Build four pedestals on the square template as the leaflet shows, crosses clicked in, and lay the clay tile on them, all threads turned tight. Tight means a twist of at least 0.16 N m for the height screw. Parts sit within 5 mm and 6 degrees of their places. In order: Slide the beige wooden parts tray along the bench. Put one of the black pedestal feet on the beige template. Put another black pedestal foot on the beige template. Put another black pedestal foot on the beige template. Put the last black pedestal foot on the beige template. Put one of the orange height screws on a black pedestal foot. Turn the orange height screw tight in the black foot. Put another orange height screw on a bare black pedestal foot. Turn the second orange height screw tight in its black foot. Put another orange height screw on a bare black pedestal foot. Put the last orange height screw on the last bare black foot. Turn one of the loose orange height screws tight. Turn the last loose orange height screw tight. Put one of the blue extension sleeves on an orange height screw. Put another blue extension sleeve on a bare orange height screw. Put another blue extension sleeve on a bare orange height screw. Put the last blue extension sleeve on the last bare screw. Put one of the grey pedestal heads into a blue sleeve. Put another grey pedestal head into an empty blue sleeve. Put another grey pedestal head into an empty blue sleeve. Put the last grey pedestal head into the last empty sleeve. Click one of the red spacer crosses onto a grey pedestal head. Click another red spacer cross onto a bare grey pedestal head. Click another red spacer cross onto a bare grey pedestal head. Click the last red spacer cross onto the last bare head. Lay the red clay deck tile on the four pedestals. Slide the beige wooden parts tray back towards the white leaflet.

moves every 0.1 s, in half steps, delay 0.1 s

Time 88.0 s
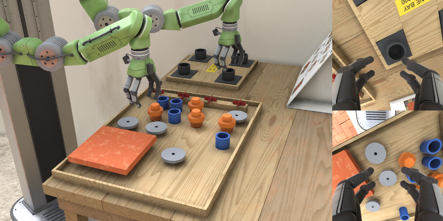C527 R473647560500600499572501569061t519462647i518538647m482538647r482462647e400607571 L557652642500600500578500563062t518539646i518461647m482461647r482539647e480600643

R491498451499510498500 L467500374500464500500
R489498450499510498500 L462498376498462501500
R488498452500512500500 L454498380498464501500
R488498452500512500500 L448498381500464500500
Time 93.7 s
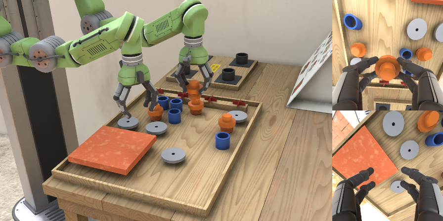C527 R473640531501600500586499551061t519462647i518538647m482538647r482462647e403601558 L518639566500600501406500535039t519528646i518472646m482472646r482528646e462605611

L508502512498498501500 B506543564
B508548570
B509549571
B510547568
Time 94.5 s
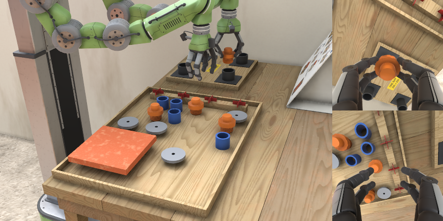C527 R527640599500600499562501578061t519462647i518538647m482538647r482462647e452601598 L557640648500600500400500499039t519528646i518472646m482472646r482528646e489605668

hold
L497500490
hold
hold
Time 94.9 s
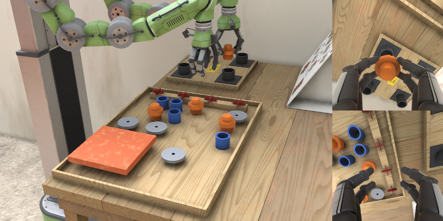C527 R528639602501600499561500580061t519462647i518538647m482538647r482462647e456601602 L557639653500600500400500497039t519528646i518472646m482472646r482528646e490605674

hold
hold
hold
Li501532487m501532488r501468487
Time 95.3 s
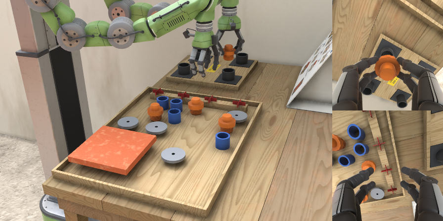C527 R528639603500600499560500580061t519462647i518538647m482538647r482462647e456601602 L557639653500600500400500497039t519528646i518472646m482472646r482528646e490605674

Li501532487m501532488r501468487
Li501532487m501532488r501468487
L502504499i501532488m501532488r501468488 B500500500
L500512500i501532488m501532488r501468488
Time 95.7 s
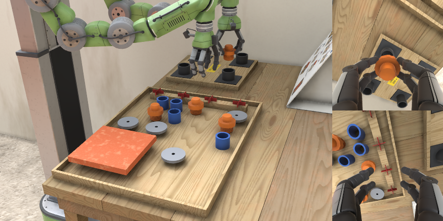C527 R529639603500600499560500580061t519462647i518538647m482538647r482462647e456601602 L558639653500600500400500497039t519528646i518472646m482472646r482528646e490605674

L498522501500502500500i501532487m501532488r501468487
L498536501i501532487m501532488r501468487e487520504
L499546498i501532487m501532488r501468487e485520505
L501542497i501532488m501532488r501468488
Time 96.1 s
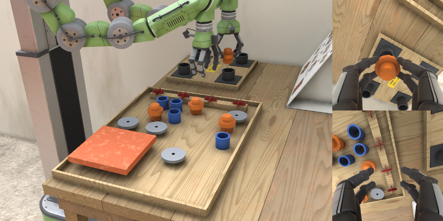C527 R528639603500600499560500580061t519462647i518538647m482538647r482462647e456601602 L557645653500600500400500498039t519528646i518472646m482472646r482528646e489608674

L503532496i501532488m501532488r501468488
L504518498i502532487m502532488r502468487
Li502532487m502532488r502468487
Li502532487m502532488r502468487
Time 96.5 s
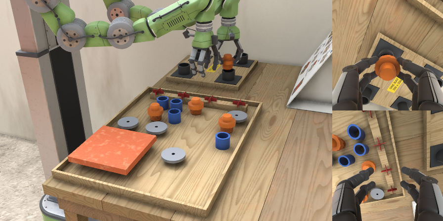C527 R528639603500600499560500580061t519462647i518538647m482538647r482462647e456601602 L557650653500600500400500498039t519528646i518472646m482472646r482528646e488612674

Li502532487m502532488r502468487
L501502497i502532487m502532488r502468487
Li502532487m502532488r502468487
Li502532487m502532488r502468487
Li502532487m502532488r502468487
Li502532487m502532488r502468487
Li502532487m502532488r502468487
Li502532487m502532488r502468487
Li502532487m502532488r502468487
L504504498i502532487m502532488r502468487
L507506496i502532487m502532488r502468487
L507506496i502532487m502532488r502468487
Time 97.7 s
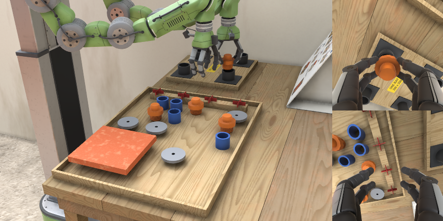C527 R528639603500600499560500580061t519462647i518538647m482538647r482462647e456601602 L557650653500600500400500498039t519528646i518472646m482472646r482528646e488612674

Li502532487m502532488r502468487
Li502532487m502532488r502468487
Li502532487m502532488r502468487
Li502532487m502532488r502468487
L504506498i502532487m502532488r502468487
L505510502i502532487m502532488r502468487
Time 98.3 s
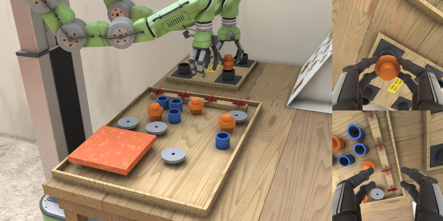C527 R528639603500600499560500580061t519462647i518538647m482538647r482462647e456601602 L557650653500600500400500498039t519528646i518472646m482472646r482528646e488612674

L505512502i502532487m502532488r502468487
L504510500i502532487m502532488r502468487
L504512498i502532487m502532488r502468487
L502516499i502532487m502532488r502468487
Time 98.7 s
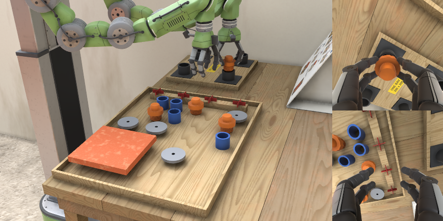C527 R528639603500600499560500580061t519462647i518538647m482538647r482462647e456601602 L558652654500600500400500498039t519528646i518472646m482472646r482528646e489613675

L501520497i502532487m502532488r502468487
L501520497i502532487m502532488r502468487
L504514498i502532487m502532488r502468487
Li502532487m502532488r502468487
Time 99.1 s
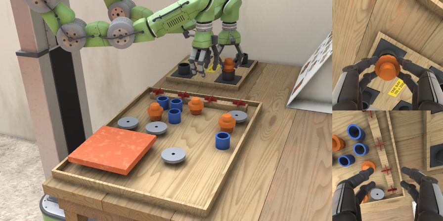C527 R528639603500600499560500580061t519462647i518538647m482538647r482462647e456601602 L558655654500600500400500498039t519528646i518472646m482472646r482528646e488615675

Li502532487m502532488r502468487
Li502532487m502532488r502468487
Li503532487m503532488r503468487
Li503532487m503531488r503468487
Lt499478492i503532487m503532488r503468487
Li503532487m503532488r503468487
Li503532487m503532488r503468487
Li503532488m503532488r503468488
Li503532488m503532488r503468488
L502506499500526500500t499482494i503527490m503527491r503473491
L502508499500572500500t499484495i503523492m503523492r503476492
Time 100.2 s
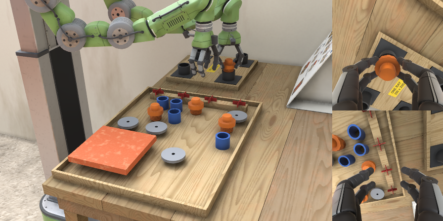C527 R528639603500600499560500580061t519462647i518538647m482538647r482462647e456601602 L558655654500600500400500498039t519528646i518472646m482472646r482528646e488615675

L502508499500606500500t499486496i503521493m503521494r503479494
L502508499502620499500t499487497i503519495m503519495r503481495
L502508499502622499500t499488497i503518495m503518495r503482495
L502508499501624502500t499489497i503517495m503517495r503483495
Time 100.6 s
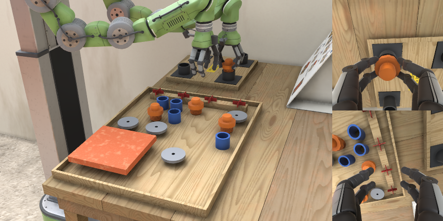C527 R528639603500600499560500580061t519462647i518538647m482538647r482462647e456601602 L558655654500600500419501558040t518528646i518472646m482471646r482528646e488613675

L502508499501622502500i503516496m503516496r503484496
L502508499500622500500t499490498i503516496m503516496r503484496
L502508499500622500500i503515496m503515496r503485496
L502508499500624500500i503515496m503515496r503485496
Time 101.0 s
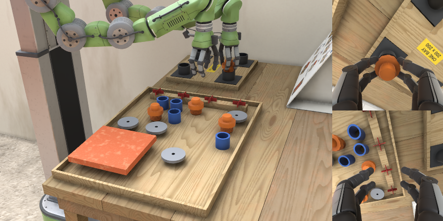C527 R528639603500600499560500580061t519462647i518538647m482538647r482462647e456601602 L558655654500600500492500600041t518528646i518472646m482471646r482528646e487609675

L504508498500624500500i503515496m503515496r503485496
L504508498500622500500i503515496m503515496r503485496
L504508498502622499500i503515496m503515496r503485496
L501508497502622499500i503515496m503515496r503485496
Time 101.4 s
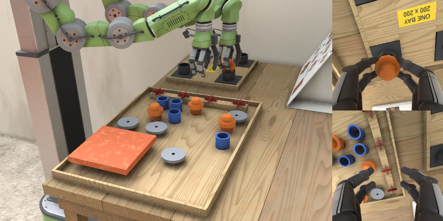C527 R528639603500600499560500580061t519462647i518538647m482538647r482462647e456601602 L558655654500600500571500570041t518529646i518472646m482471646r482529646e487606675

L501508497500622500500i503515496m503515496r503486496
L503508496501622502500i503515496m503515496r503485496
L503508496501624502500i503514496m503514496r503485496
L501508497500624500500i503515496m503515496r503486496
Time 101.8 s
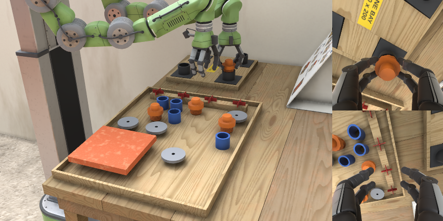C527 R528639603500600499560500580061t519462647i518538647m482538647r482462647e456601602 L558656654500600500600500492041t518528646i518471646m482471646r482529646e486602675

L501508497500622500500i503515496m503515496r503486496
L501508497500622500500i503515496m503515496r503486496
Re496498502 L501508497500622500500i503515497m503515497r503486497e495502503
L501508497500624500500i503515497m503515497r503486497e495506503
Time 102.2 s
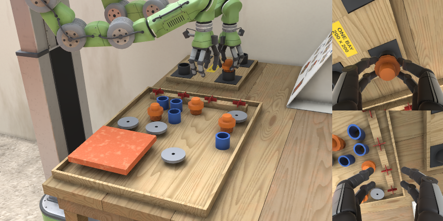C527 R528639603500600499560500580061t519462647i518538647m482538647r482462647e456601602 L558656654500600500558500418041t518528646i518471646m482470646r482528646e486598675

Re494498501 L501508497501596502500i503515497m503515497r503486497e496510502
L502508499501550502500i503515496m503515497r503486496
Lt500495499i501508499m501508499r501493499
Lt501500500i500501500m500501500r500499500
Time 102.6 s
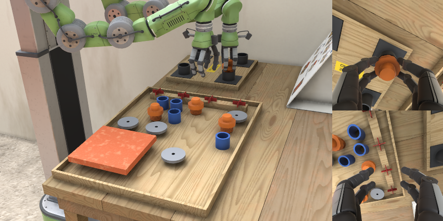C527 R528639603500600499560500580061t519462647i518538647m482538647r482462647e456601602 L558656653500600500497500400041t518528646i518471646m482470646r482528646e486600675

Lt500501500i500499500m500499500r500501500
Lt500502500i500498500m500498500r500502500
Lt499502500i500498500m500498500r500502500
Lt500503500i500497500m500497500r500502500
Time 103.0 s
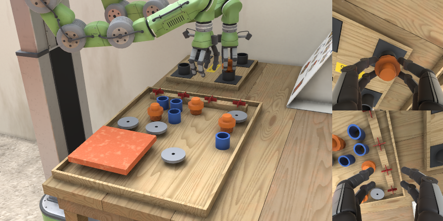C527 R528639603500600499560500580061t519462647i518538647m482538647r482462647e456601602 L558656654500600500496500400045t518531646i518469647m482468646r482531646e486600675

Lt500506500i500494500m500494500r500506500
Li500495500m500495500
Lm500497500r500504500
hold
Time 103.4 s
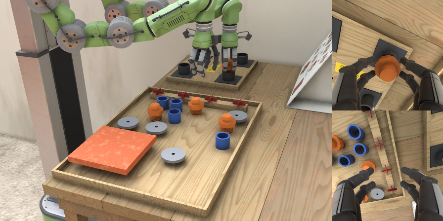C527 R528639603500600499560500580061t519462647i518538647m482538647r482462647e456601602 L558657654500600500496500400055t518536646i518464647m482463646r482536646e486600675

L501502497500476500500
L501502497500430500500
L502502499500394500500
L502502499500382500500
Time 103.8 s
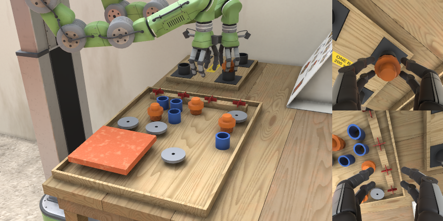C527 R528639603500600499560500580061t519462647i518538647m482538647r482462647e456601602 L558656654500600500527500404057t518537646i518464647m482463646r482536646e486601675

L504502498500380500500
L503504496500380500500
L502502499501380502500
L502504499501380502500
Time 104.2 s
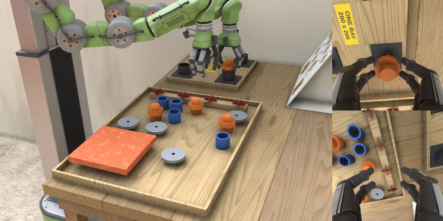C527 R528639603500600499560500580061t519462647i518538647m482538647r482462647e456601602 L558656654500600500591499458057t518537646i518464647m482463646r482536646e486606675

L504502498500380500500
L503502496500380500500
L501502497500380500500
L502504499500380500500
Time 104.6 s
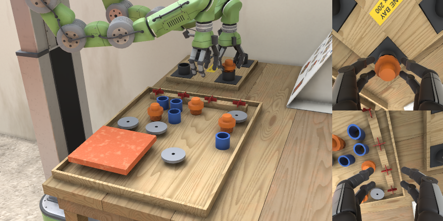C527 R528639603500600499560500580061t519462647i518538647m482538647r482462647e456601602 L558656654500600500591500542057t518537646i518464647m482463646r482536646e487610675

L502504499500382500500
L504502498500382500500
L503502496500380500500
L501504497498380501500
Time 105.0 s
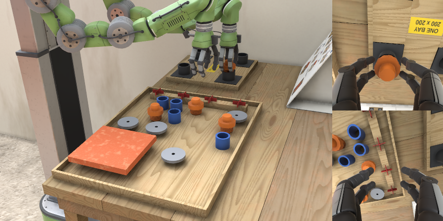C527 R528639603500600499560500580061t519462647i518538647m482538647r482462647e456601602 L558656654501600500527500596057t518537646i518464647m482463646r482536646e488614675

L502504499498380501500e497508504
L502504499501380502500
L502502499501380502500
L503502496500380500500
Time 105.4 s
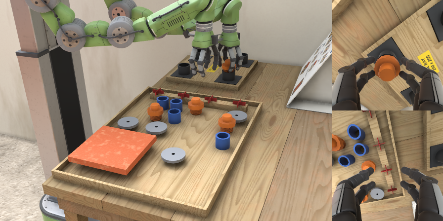C527 R528639603500600499560500580061t519462647i518538647m482538647r482462647e456600602 L558656654500600500444500583057t518537646i518464647m482463646r482536646e488616675

L504502498500380500500t500495500i500505500m500505500r500495500
L504504498500382500500e498508501
L502504499500406500500t500495500i500505500
L501502497500452500500t500495500i500505500m500505500r500495500
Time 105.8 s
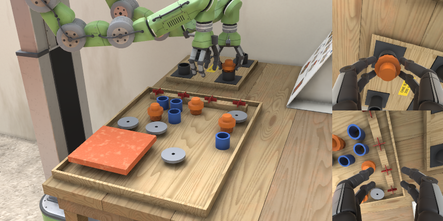C527 R528639603500600499560500580061t519462647i518538647m482538647r482462647e456600602 L558656654500600500401500514049t518533646i518467647m482467646r482533646e489618674

Lt500495500i500505500m500505500r500495500
Lt500495500i500501500r500495500
Lt500498499i500503499m500503499r500498499
L502504499500526500500t500494498i500509497m500508498r500492498
